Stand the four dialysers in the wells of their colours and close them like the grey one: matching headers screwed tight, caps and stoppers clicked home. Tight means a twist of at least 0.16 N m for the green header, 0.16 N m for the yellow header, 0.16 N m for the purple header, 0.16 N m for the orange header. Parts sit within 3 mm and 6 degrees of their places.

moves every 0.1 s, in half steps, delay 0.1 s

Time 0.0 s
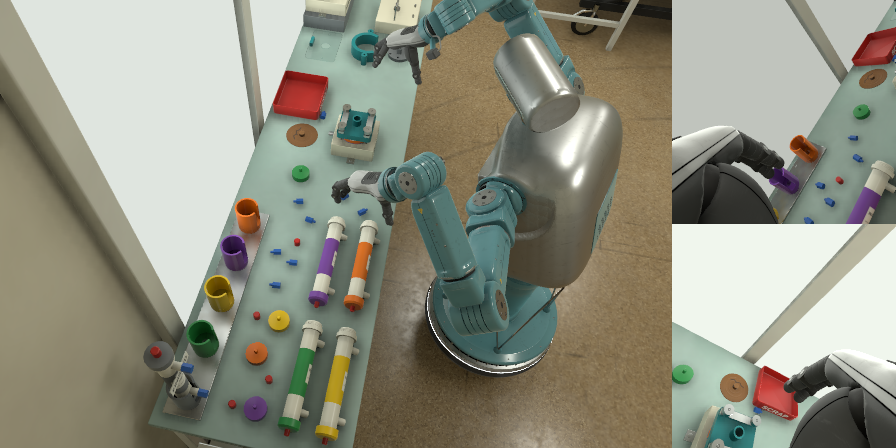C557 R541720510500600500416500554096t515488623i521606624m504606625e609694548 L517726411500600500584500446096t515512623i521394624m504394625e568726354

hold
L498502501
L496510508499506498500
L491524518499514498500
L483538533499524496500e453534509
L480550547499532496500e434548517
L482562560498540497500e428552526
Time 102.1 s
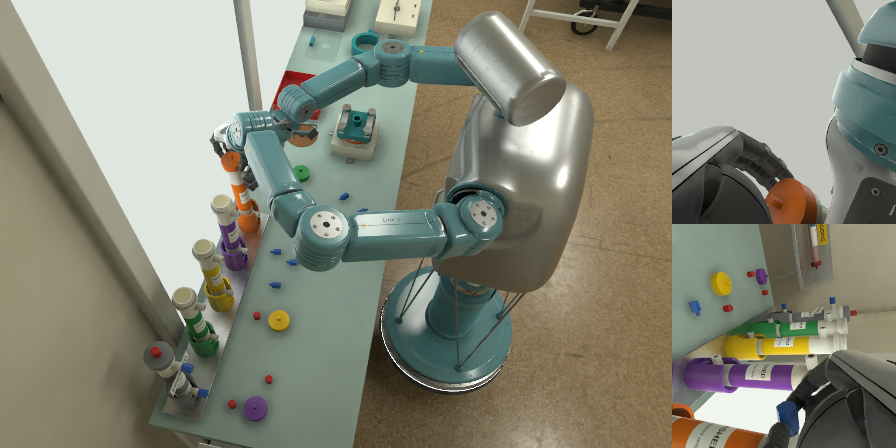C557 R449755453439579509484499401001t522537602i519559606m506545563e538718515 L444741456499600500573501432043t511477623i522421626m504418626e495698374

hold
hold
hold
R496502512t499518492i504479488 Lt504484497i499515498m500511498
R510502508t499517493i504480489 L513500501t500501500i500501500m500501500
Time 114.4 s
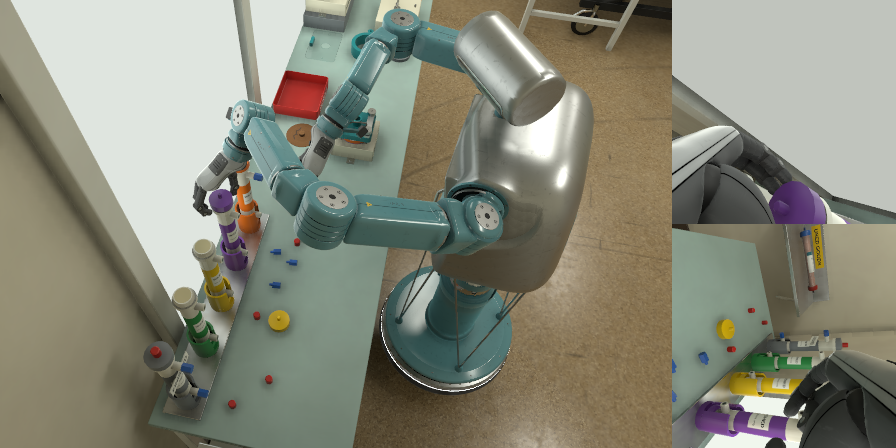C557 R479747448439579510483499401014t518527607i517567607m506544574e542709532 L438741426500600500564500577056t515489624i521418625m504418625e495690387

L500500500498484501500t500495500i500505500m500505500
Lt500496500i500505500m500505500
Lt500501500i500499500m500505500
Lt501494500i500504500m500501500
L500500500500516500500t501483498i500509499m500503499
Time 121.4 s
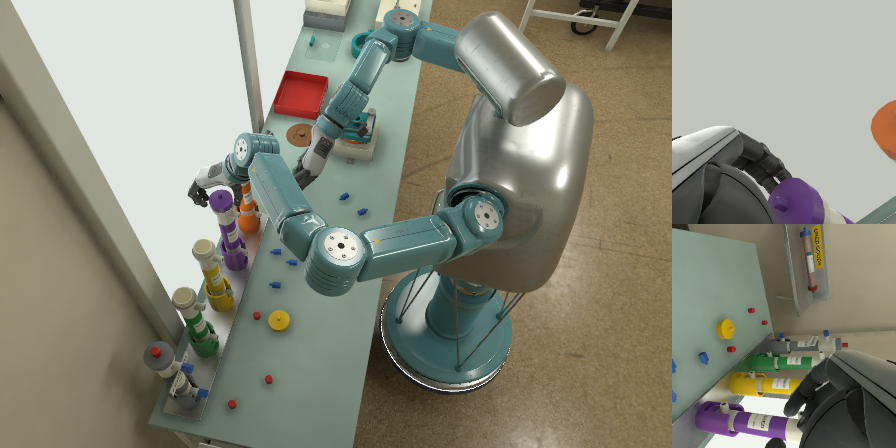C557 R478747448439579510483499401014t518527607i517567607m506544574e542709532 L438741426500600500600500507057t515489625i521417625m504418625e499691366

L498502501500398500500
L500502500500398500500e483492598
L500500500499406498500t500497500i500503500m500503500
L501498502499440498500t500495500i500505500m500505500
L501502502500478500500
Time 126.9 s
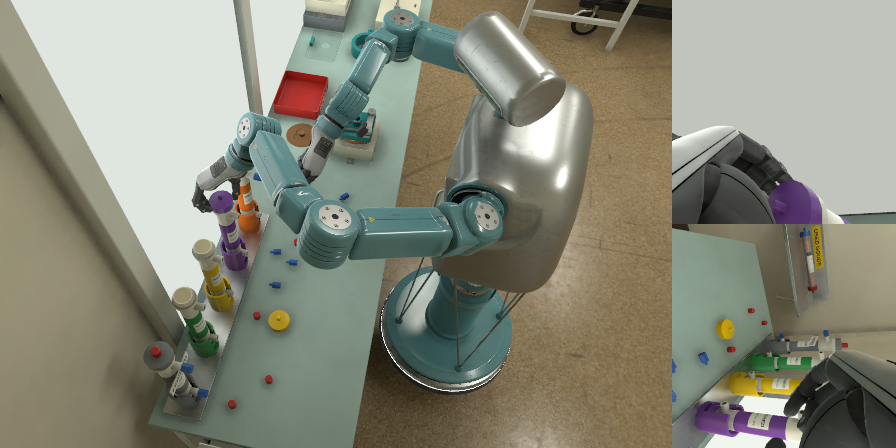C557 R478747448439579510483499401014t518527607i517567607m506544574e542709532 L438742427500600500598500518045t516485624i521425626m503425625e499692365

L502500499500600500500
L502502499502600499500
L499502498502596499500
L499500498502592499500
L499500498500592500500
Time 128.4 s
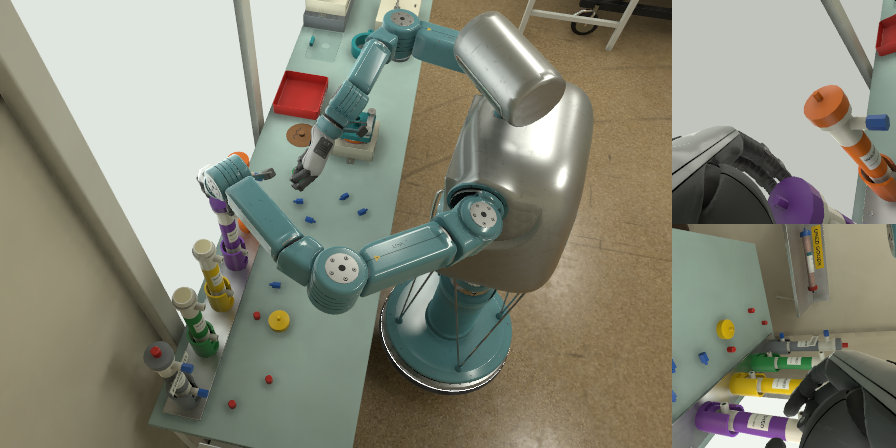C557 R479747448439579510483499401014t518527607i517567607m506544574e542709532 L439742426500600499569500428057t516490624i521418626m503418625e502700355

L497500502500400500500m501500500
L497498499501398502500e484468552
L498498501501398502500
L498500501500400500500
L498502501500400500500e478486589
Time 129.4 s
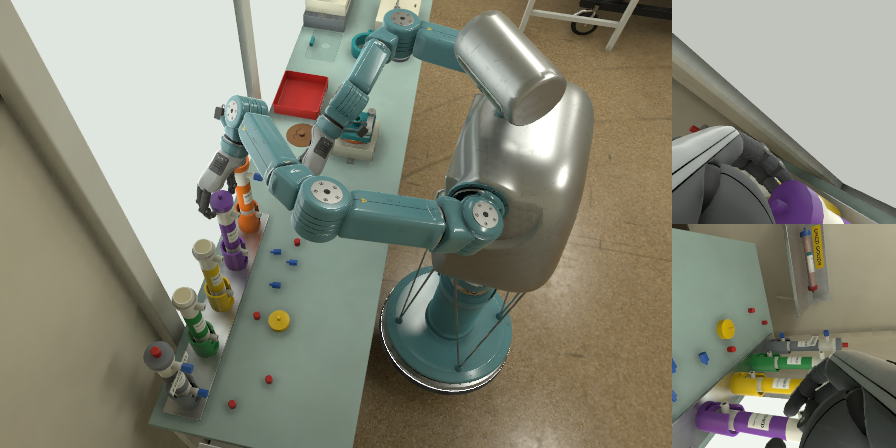C557 R478747448439579510483499401014t518527607i517567607m506544574e542709532 L438742426500600500554500584052t515487624i521420626m504420625e494693388

Lt500496500i500505500m500505500
Lt500499500i500501500m500501500
L498502501500502500500t500490499i500506499m500502499
L500500500500530500500t501481497i500511498m500505499e503490469
L500500500500568500500t502475495i500515497m500508498
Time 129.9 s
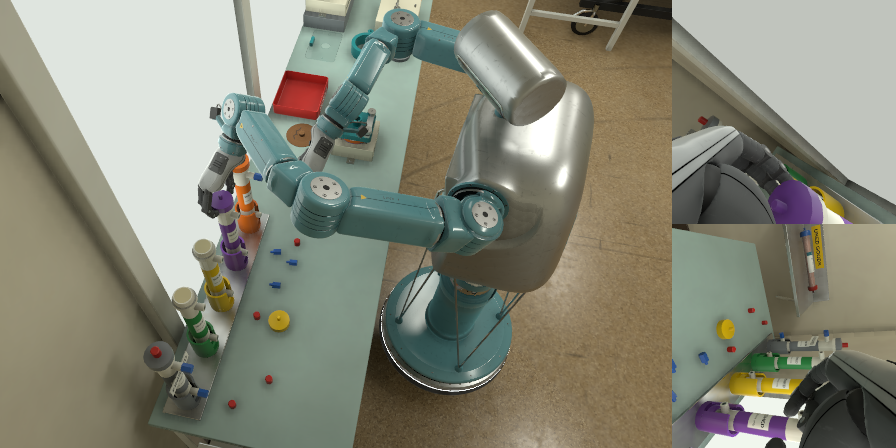C557 R478747448439579510483499401014t518527607i517567607m506544574e542709532 L438742426500600500553500585047t515485625i521423626m504423625e494693389

L502500499502592499500
L502500499502598499500t501475495i499517497m500510498e519502406
L500500500501598502500
L501500502500598500500m500509498
L502500499502588499500
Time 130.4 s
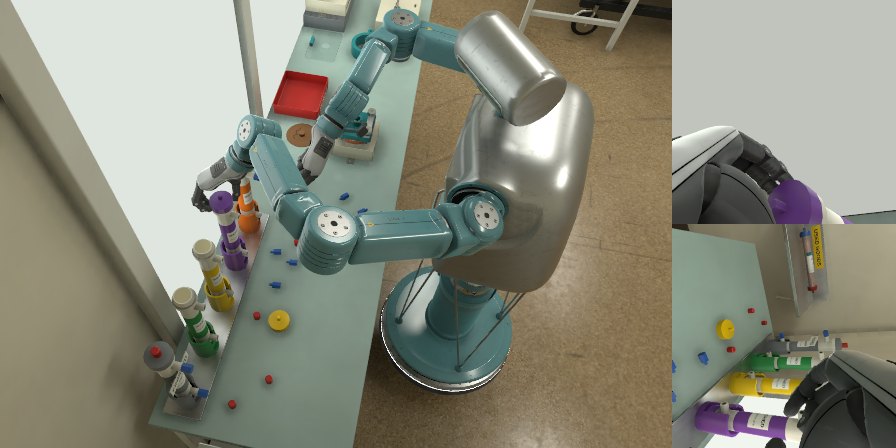C557 R479747448439579510483499401014t518527607i517567607m506544574e542709532 L438742427500600500598500522044t516484624i521425626m504424625e498693367

Re499500498 L499500498502576499500e518516452
L500500500502568499500
L500500500500566500500
L501500497500566500500
L501500497502566499500
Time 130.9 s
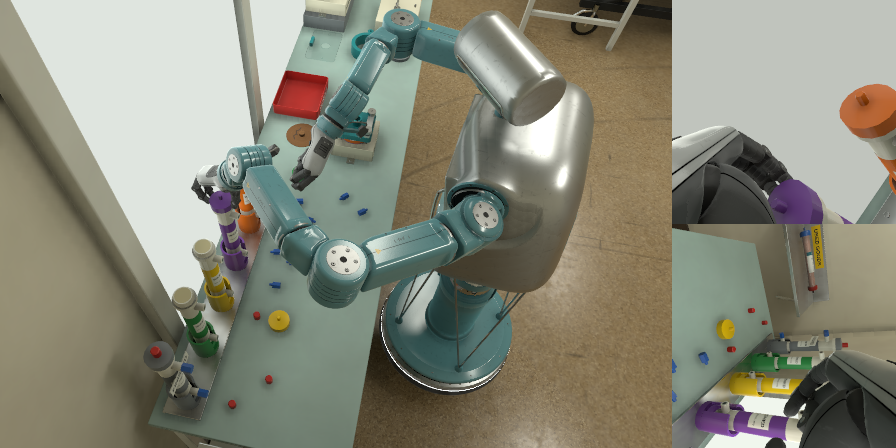C557 R479747448439579510483499401014t518527607i517567607m506544574e542709532 L439742427500600499588500453044t518484625i521424626m504424625e502698356

L499502498502566499500t496475494
L499502498500566500500
L500500500500554500500t493475494i500517496m501507498
L500500500500484500500t487476494
Lt483476494
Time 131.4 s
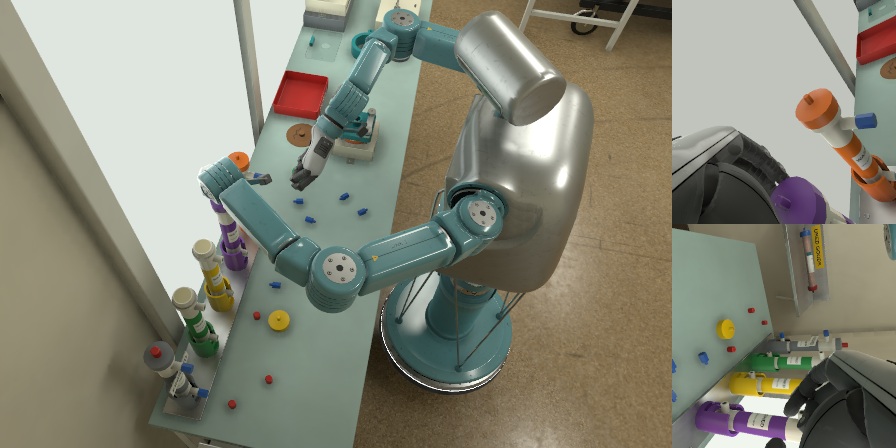C557 R478747448439579510483499401014t518527607i517567607m506544574e542709532 L439742426500600500550500413043t527483624i519423626m503427625e501703356

hold
hold
hold
R503476515498500494500 L499500498500474500500t493472492i501521495m502510497
R504450531498500487500 L499500498500450500500t495474494i501519496m501509498
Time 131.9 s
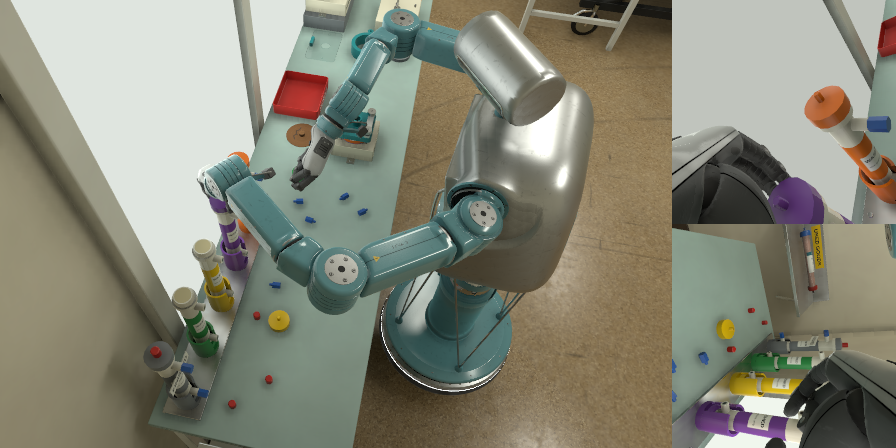C557 R478747448439579510483499401014t518527607i517567607m506544574e542709532 L439742427500600500563500422044t518483624i520423626m503424625e501702355

R506422549497500473500 L500498500501464502500t500491499i500506499m500503499
R508402562495500463500 L500498500500488500500t506500500i498498500m499500500
R508390567494500458500 Lt506501500i498497500m499500500
R510392565492500459500 Lt504501500i499497500m499499500
R509412554494500473500 Lt501501500i500498500m500498500
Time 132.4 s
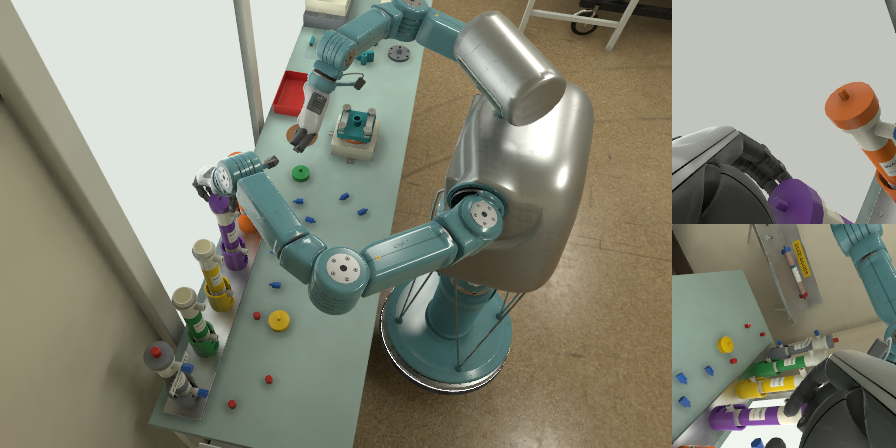C557 R481723463464593506483500401014t518527607i517567607m506544574e546696535 L438742426500600500580500440049t517486624i520421625m504423625e502700355

R508438538498500487500 L500494500t500505500i500495500m500494500
R504468521501500494500 L500474500t499504500
R502490506 L500454500t498503500i501497500e501478504
L504448502500498500500m501499500e503476505
L511456505t498502500i501498500m501498500e503478505
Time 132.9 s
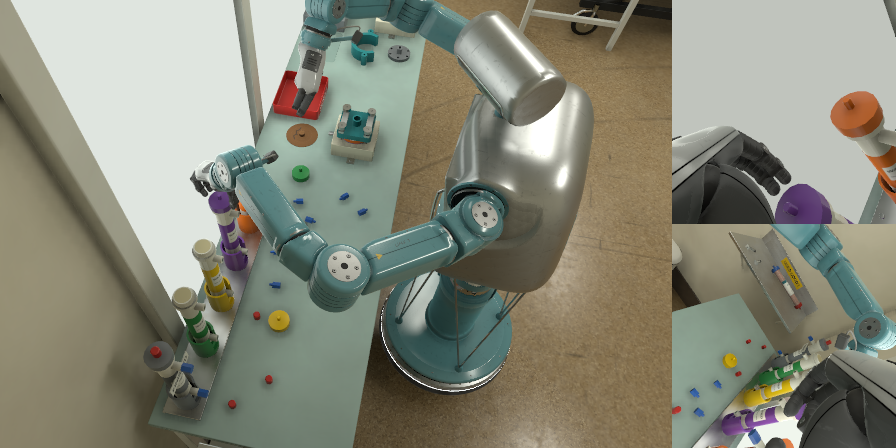C557 R483712470474596504483500401014t518527607i517567607m506544574e547693535 L438737426500600500580500440058t517490624i520416625m503417625e502698355

L529480515500496500500
L551506526500496500500m500498500
L576528538500494500500
L594542548500490500500
L603550554500488500500
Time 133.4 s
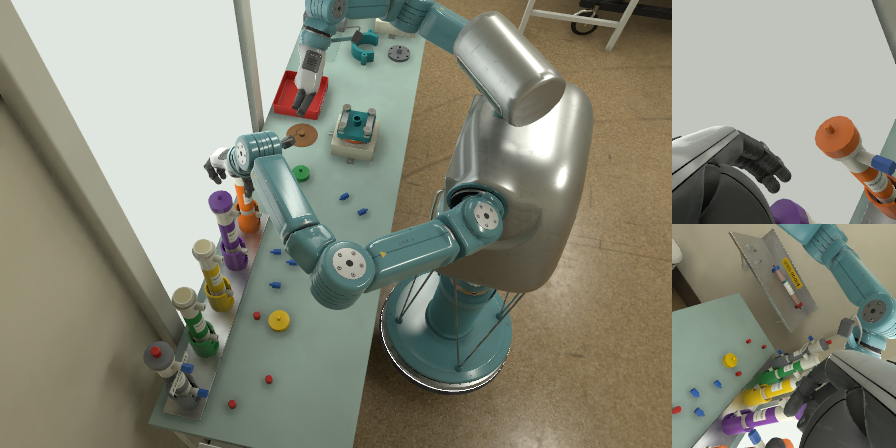C557 R483712470474596504483500401014t518527607i517567607m506544574e546693535 L449734432500600500582500443062t515492624i521415625m504415625e503695354

L604554556500488500500
L601558558500486500500e480496542
L595560564501484497500e472494562
L584564572501484497500e466500587
Re503496501 L570570581502486499500e465510610
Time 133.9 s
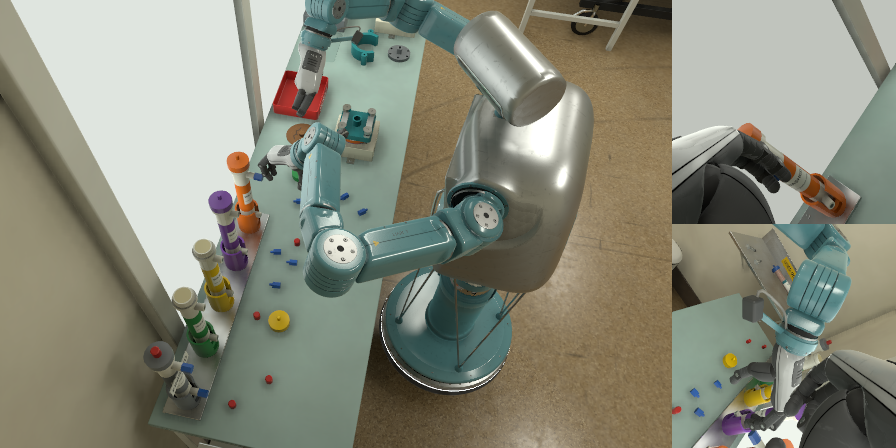C557 R483712470474596504483500401014t518527607i517567607m506544574e546693534 L476749447499600500589500454062t515492624i521415625m504415625e499695363

L551574591500486500500
L531574597500484500500
L505576602502484499500
L483574605502486499500e502548619
L472574603500488500500e512548609
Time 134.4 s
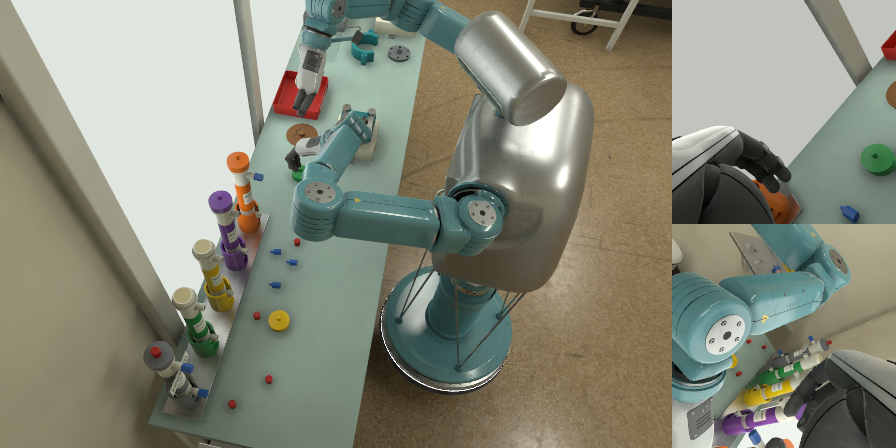C557 R483712470474596504483500401014t518527607i517567607m506544574e547692535 L487771475500600500595500468062t515492624i521415625m504415625e492705402

L467574599501490502500e521554601
L468578589503490501500e527560592
L469582576503492501500e532562577
L477572552e528554556
R500498500 L487556528501498502500
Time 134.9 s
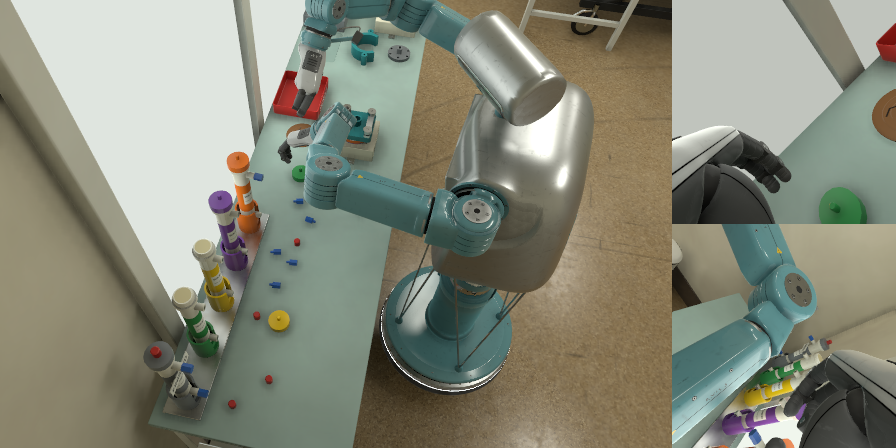C557 R483712470474596504483500401014t518527607i517567607m506544574e547692535 L480792499501600499597499477062t515492624i521415625m504415625e500720425

L491532508
L496510501
hold
hold
hold
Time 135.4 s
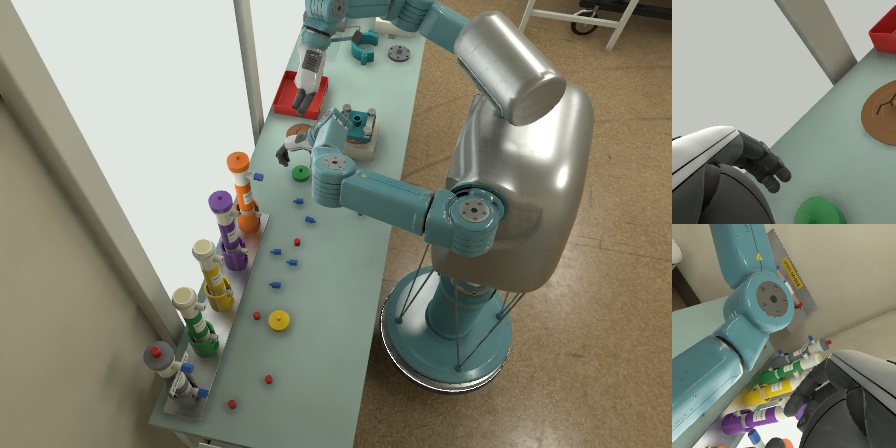C557 R483712470474596504483500401014t518527607i517567607m506544574e547692535 L478797501500600500597500478062t515492624i521415625m504415625e501723427

hold
L500522500500498500500
L500542500
L503548501502498499500e510546501
L502540499t500497500i500503500m500503500e509550496
L501526497t500495500i500505500m500505500e507536496
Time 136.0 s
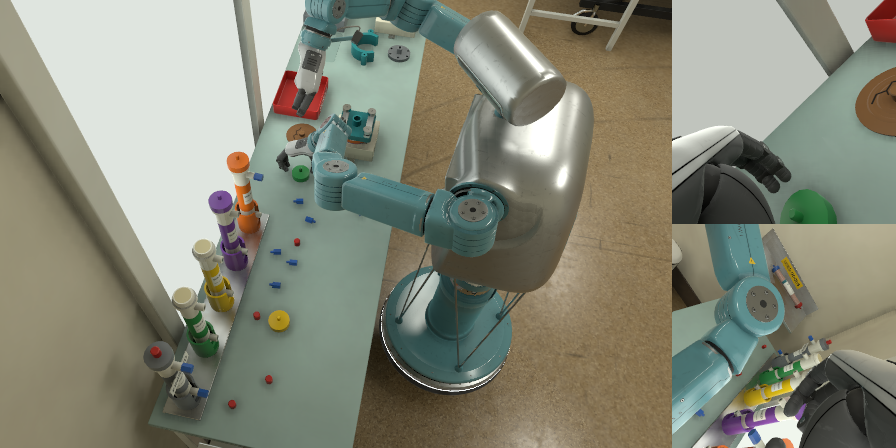C557 R483712470474596504483500401014t518527607i517567607m506544574e547692535 L479805501501600500598499479062t515492624i521415625m504415625e503732427

R500500500 L500510500t500495500m500505500e505520497
Lt500495500i500505500m500505500
Lt500496500i500505500m500505500
Lt500496500i500505500m500505500
Lt500501500i499500500m500505500
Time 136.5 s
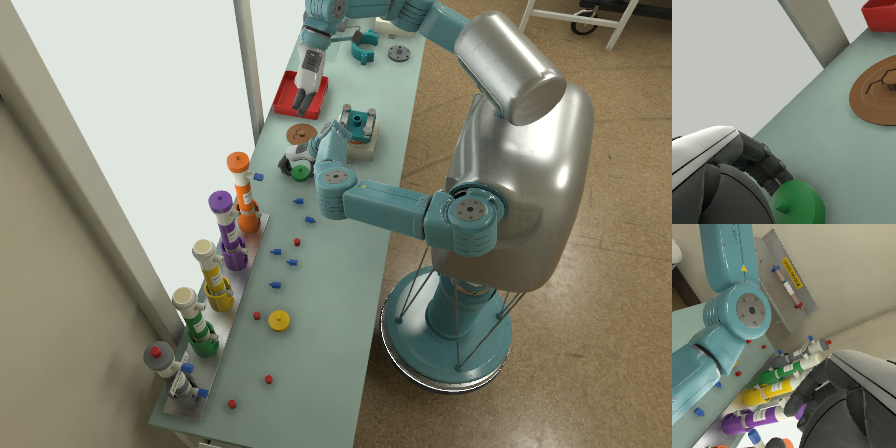C557 R483712470474596504483500401014t518527607i517567607m506544574e547692535 L479808501500600500598500479049t515486624i521422626m504422625e504734426

Lt500492499i500504499m500502499
Lt501482497i500510498m500504498
Lt502474495i500515497m500506498
Lt502477495m500507498
L499496498t502476495i499516497m500509498
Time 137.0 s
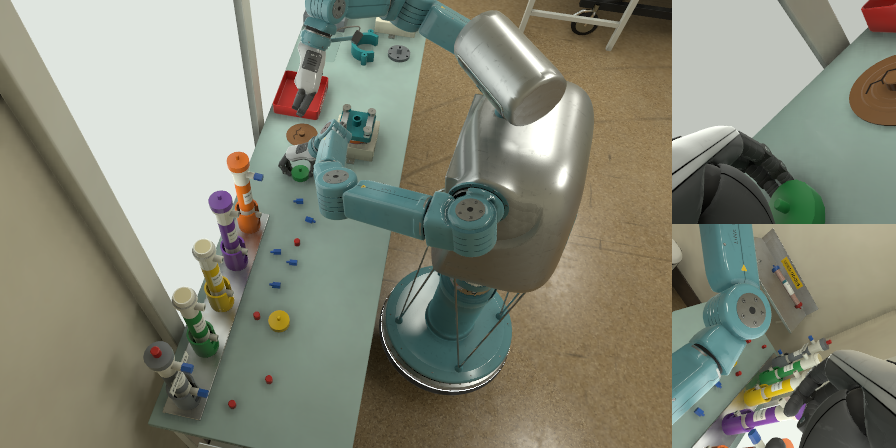C557 R483712470474596504483500401014t518527607i517567607m506544574e547692535 L479808501500600500598500479045t515483624i522423625m504423625e504734426

L500476493
L504452485
L512428461
L518414437e459446434
L524414420e461442423
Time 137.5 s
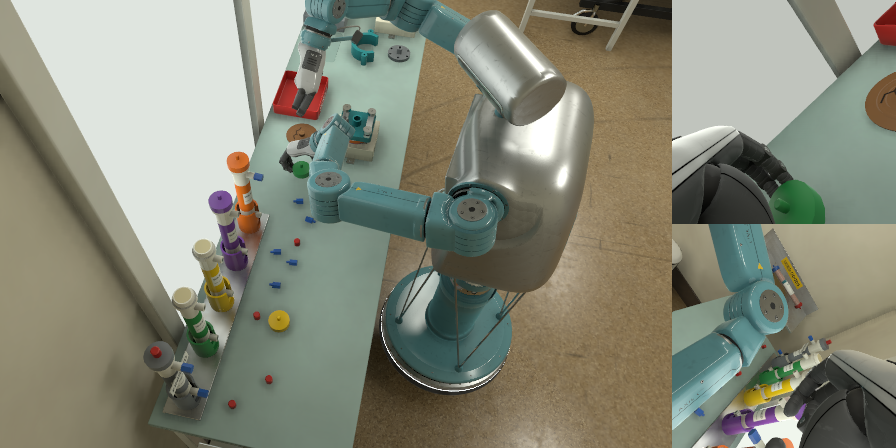C557 R483712470474596504483500401014t518527607i517567607m506544574e547692535 L481793493500600501598500479045t515484624i521423625m504424625e497726417

L525422414e470450422
L521440426e480462434
L517460446
L509480470
hold
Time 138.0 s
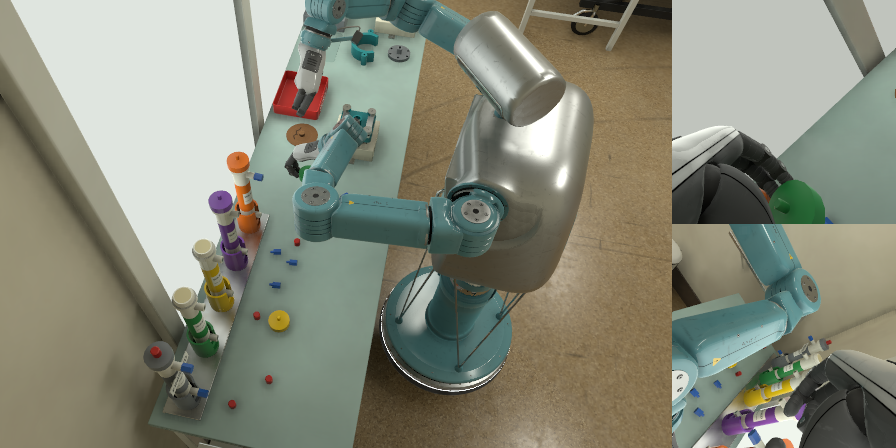C557 R483712470474596504483500401014t518527607i517567607m506544574e547692535 L486779477500600501598500479045t515484624i521423625m504424625e492717401

L500500500
hold
hold
B499506500
B497516500
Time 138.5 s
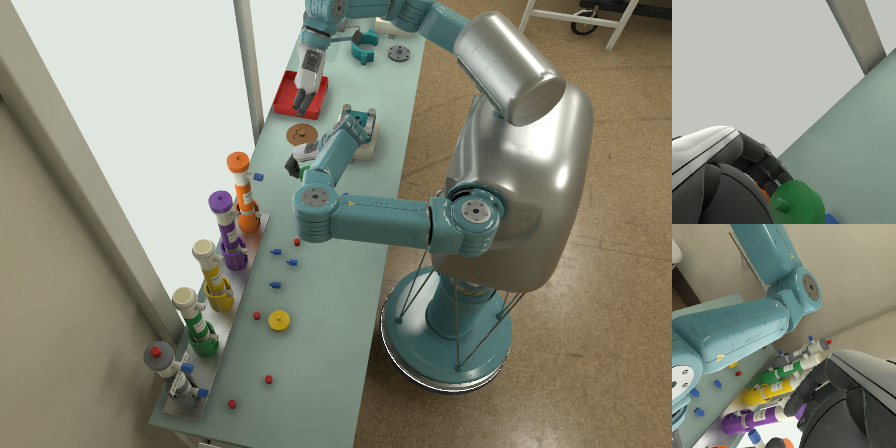C557 R483712470474596504483500401014t518527607i517567607m506544574e546692534 L486779476500600500598500479045t515484624i521423625m504424625e492717400

L499500496 B495527500
B493538501
B492547501
B490553500
B489558500
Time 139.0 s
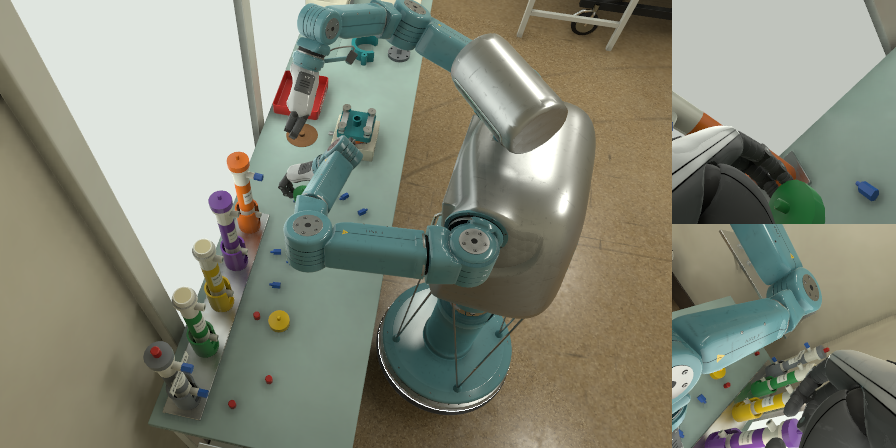C557 R479712451474596504483500401014t518527607i517567607m506544574e543692518 L482779457500600500598500479045t515484624i521423625m504424625e489717384

B489562500
B489563500
B489562501
B489559501
B490553500
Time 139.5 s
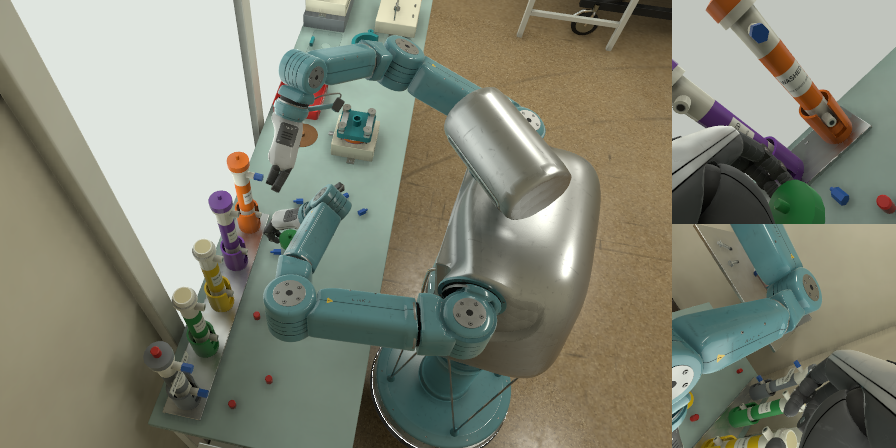C557 R471712412474596504484500401014t518527607i517567607m506544574e534692477 L474779418500600501598500479045t515484624i521423625m504424625e480717343

B491547500
B493539500
B495529500
B497518501
L501500504498500501500 B499507500
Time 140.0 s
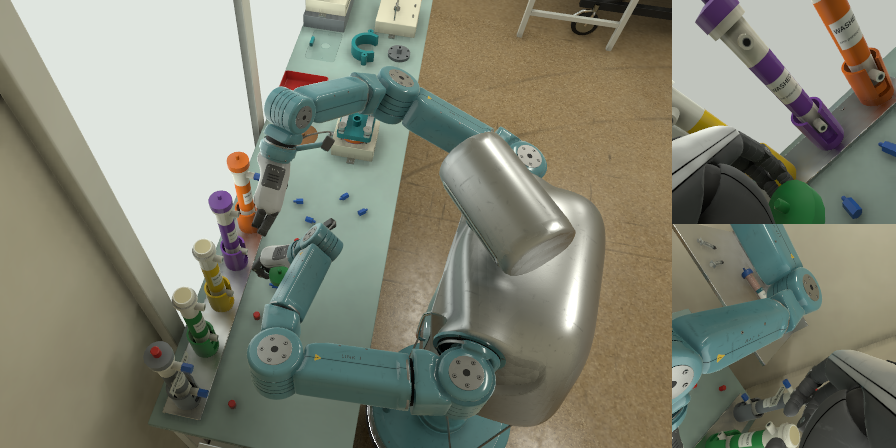C557 R467712392474596504484500401014t518527607i517567607m506544574e530692457 L470779399501600501598500479045t515484624i521423625m504424625e476717323

hold
hold
hold
hold
hold
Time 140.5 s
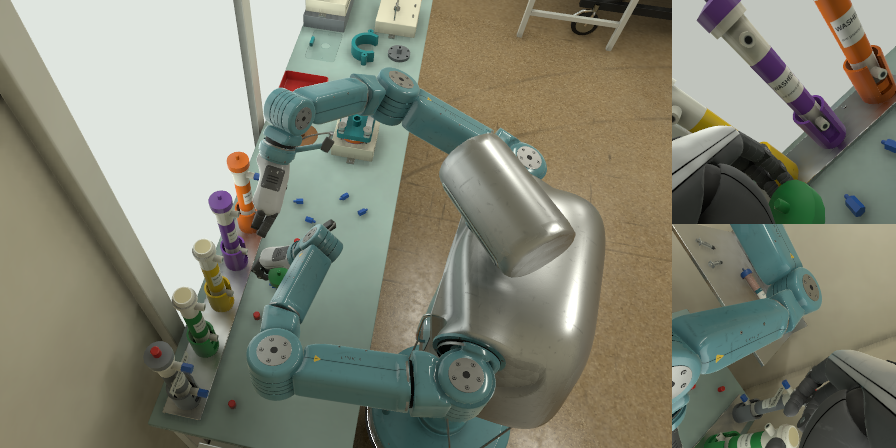C557 R467712393474596504484500401014t518527607i517567607m506544574e531692458 L470779399500600500598500479045t515484624i521423625m504424625e476717324

hold
R499522520501498502500t500499500
R496548541501498504500
R491576566500496507500
R491594580501494512500 L500496500
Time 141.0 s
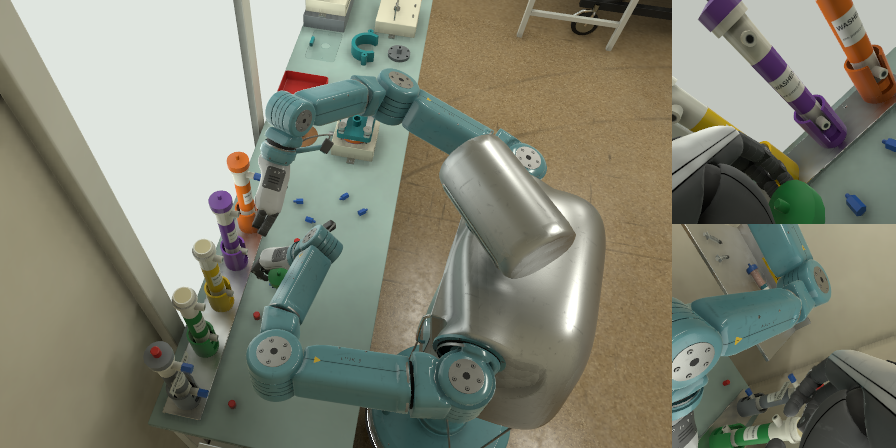C557 R466721401471595504485500401014t518526607i517567607m506544574e533699465 L470779399500600500598500479045t515484624i521423625m504424625e476717324

R493606587503492515500e538570568 L495476489500494500500
R494610585504492517500e544568562 L489450476500486500500
R494614581502492518500e544572552 L483422463500472500500
R494618578500490519500e546576544 L475402452500460500500
R494622574500490519500e546576534 L466392446499452498500e504436481
